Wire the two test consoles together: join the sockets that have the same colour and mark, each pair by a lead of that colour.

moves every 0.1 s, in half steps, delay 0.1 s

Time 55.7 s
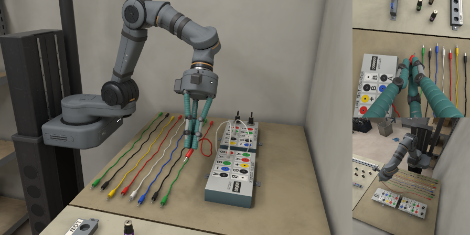C521 R510590442487587451416465459008e469510505

R551482570522534459500
R551482570522532459500
R551482570522532459500
R551482570522534459500
R550482568521534462500
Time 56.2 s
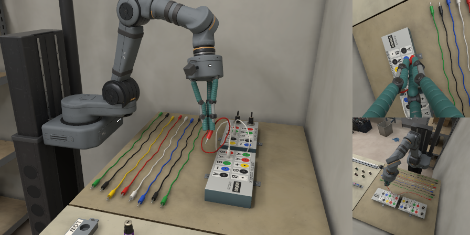C521 R524585461510595470401506486008e464508510

R552484567520532460500
R550492563520532460500
R541506557519530463500
R531518544517526466500
R520526525512518474500
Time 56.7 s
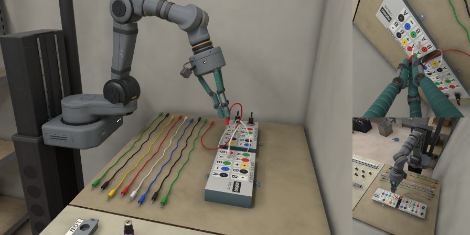C521 R537582478537591480411541521008e457506518

R508526509507512484500
R501518502
R498506501502500499500
hold
hold
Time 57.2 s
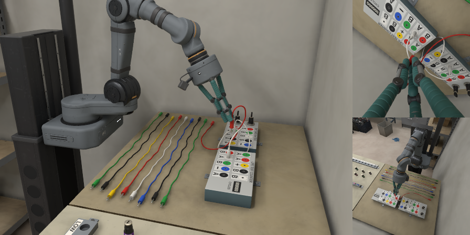C521 R540587482547586481420551532008e454506521

hold
hold
hold
hold
hold
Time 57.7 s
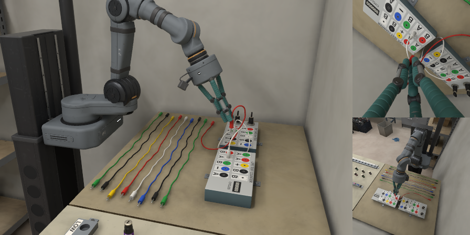C521 R539587482547586482420550532008e454506521

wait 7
R501512502
R501526502
R503546501502500499500
R500558500
R500550500502500499500
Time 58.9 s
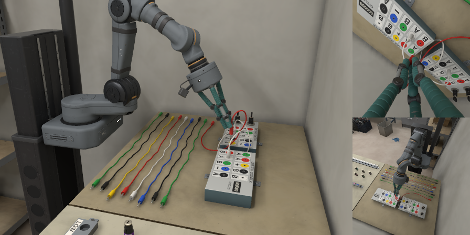C521 R540594482547586482420550532008e456506520

R500532500
R500514500
hold
hold
hold
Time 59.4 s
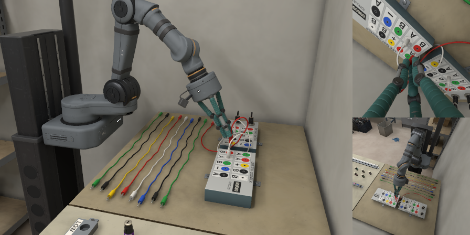C521 R540600482547586482420551533008e459507517

hold
hold
R498512501
R498522501
R500524500
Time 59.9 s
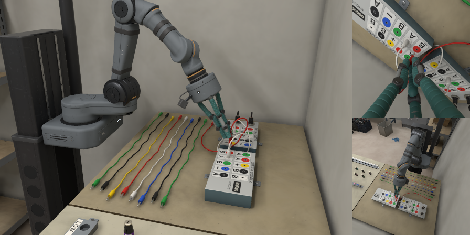C521 R540602482547586482420550533008e459507517

R499522498
R499518498
R500514500
hold
hold
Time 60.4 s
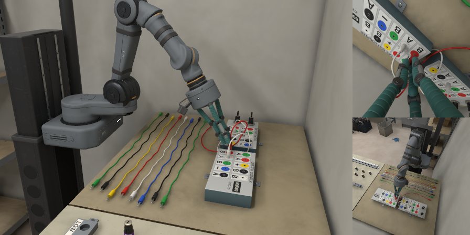C521 R539606482548586482420551533008e462507515

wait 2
R500510500
R501518502
R501524502
R501526502
R498530501
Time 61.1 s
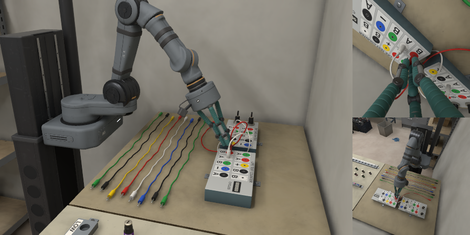C521 R540608482548586482421552532008e463507514

R498534501
hold
hold
R498520501
R498512501
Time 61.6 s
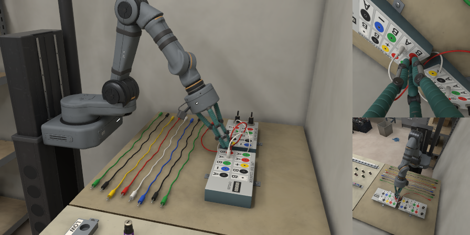C521 R540609482550585481422553532008e463507513

R498506501
R498500501e506500510
R498498501
hold
hold
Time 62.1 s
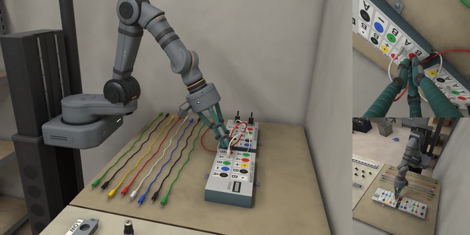C521 R540609482547586482420551533008e464508515

hold
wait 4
R498498501500500500510
R498498501500500500506
R500500500
hold
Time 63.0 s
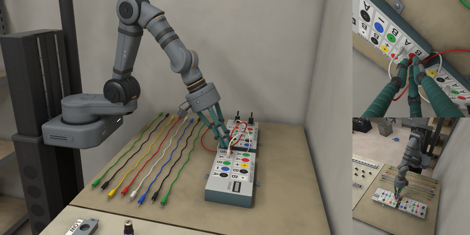C521 R539609482547586482420551533014e464507515

hold
hold
R495486503
R488470507503500501500
R477448516507504503500
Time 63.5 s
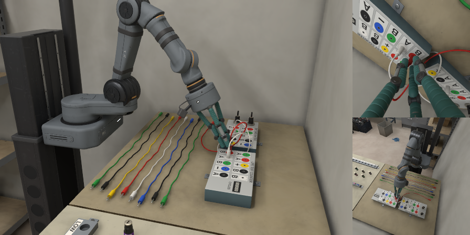C521 R539608482547586482420551533014e463507516

R473434525512510504500
R480442545523520512500
R489462560536528518500
R497476565543532521500
R500480566546534522500
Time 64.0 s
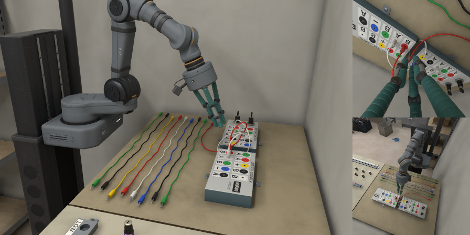C521 R534594492539592492423537551014e456506522

R499484568547534520500
R501490567546534519500
R500496566545532520500
R500502566545532520500
R500508566546534519500
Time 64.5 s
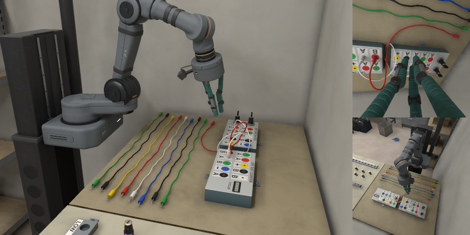C521 R533590510523595522441495580014e464508518

R499514564546534519500
R500520563544532518500
R500526563544532518500
R498536562544532518500
R498544562544532518500
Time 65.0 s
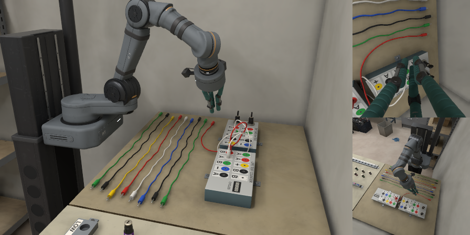C521 R533594527518582554472452583014e472510513

R498552562545532520500
R499558561544532518500
R499560557541532517500
R498558550535528516500
R497544537526520512500
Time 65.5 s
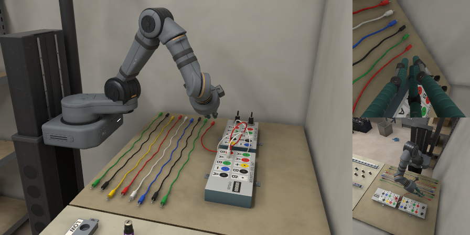C521 R533609544526559577507420559014e484518506

R497528523514514508500
R497512511507506503500
hold
hold
R502506508
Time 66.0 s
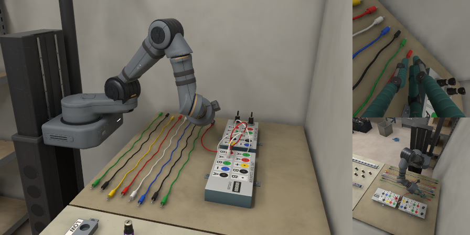C521 R533615550531549581518413546014e490525502

R506514522
R510522536498498501500
R513528541
R511526533
R505518520
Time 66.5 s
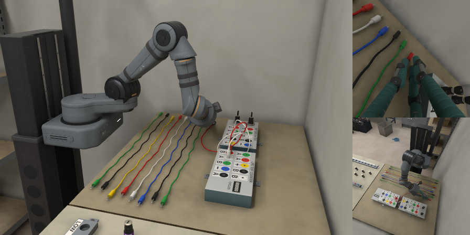C521 R535620556530550581518413547014e494528506

R504510511499500498500
R504506511
R502504508
R502506503500500500486
R502506503
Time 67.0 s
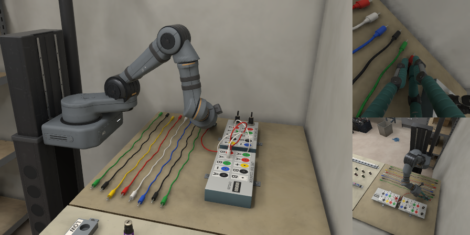C521 R536623560530550581517414547014e496530508

R503506505
hold
R502504503
hold
hold
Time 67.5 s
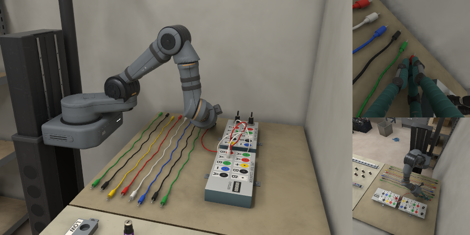C521 R536623560530550581517413547009e496530508

hold
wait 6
R501502502
R501490502495496499500
R501472502490492495500
R501442502481482488500
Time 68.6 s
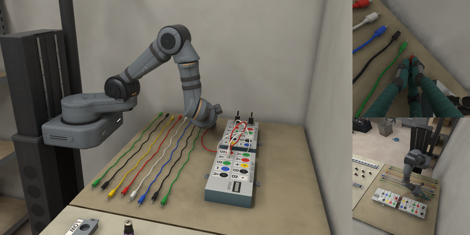C521 R536622560529551581516414548008e496529509

R502418499471474483500
R508414493464468479500
R514420489463466478500
R522434482463464478500
R524444478463464478500
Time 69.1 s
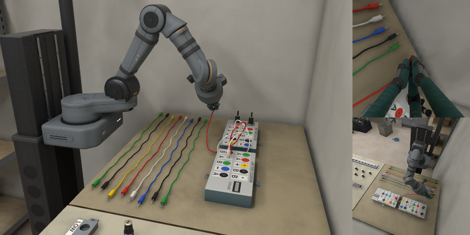C521 R538603559521568570489431571008e480514521

R527454475463464478500
R530462472462466476500
R534470468462466476500e500502519
R536476467462464476500e504504519
R536480467462466476500
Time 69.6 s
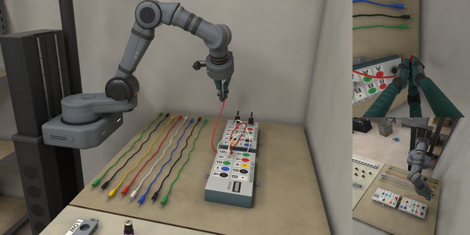C521 R545590552517586548451465580008e477512526

R537480464462466476500
R537478464461464477500
R537480464461466477500
R537480464462466476500
R537480464461464474500
